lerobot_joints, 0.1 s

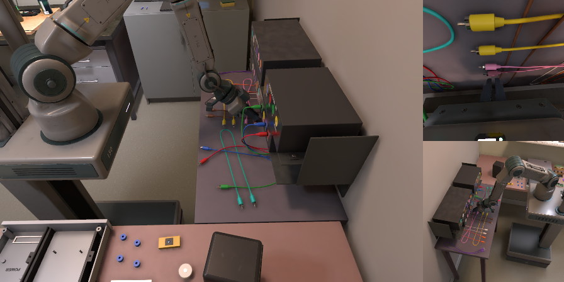R joints -40 55 -17 118 19 -31 14, 598 183 832, 71 1 -71, -2 100 0, 6. Torso joints 580. Base. Camera 477 -540 1427, -4 71 -70, 100 1 -4
{"j1.pos": -39.8, "j2.pos": 54.6, "j3.pos": -16.7, "j4.pos": 117.7, "j5.pos": 18.5, "j6.pos": -31.3, "j7.pos": 14.4, "grip.pos": 6, "t1.pos": 580.0, "forward.pos": 0.0, "left.pos": 0.0, "turn_left.pos": 0.0}

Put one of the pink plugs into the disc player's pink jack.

{"j1.pos": -39.6, "j2.pos": 55.1, "j3.pos": -16.7, "j4.pos": 117.0, "j5.pos": 18.4, "j6.pos": -31.0, "j7.pos": 14.3, "grip.pos": 7, "t1.pos": 579.8, "forward.pos": 0.2, "left.pos": 0.0, "turn_left.pos": 0.0}
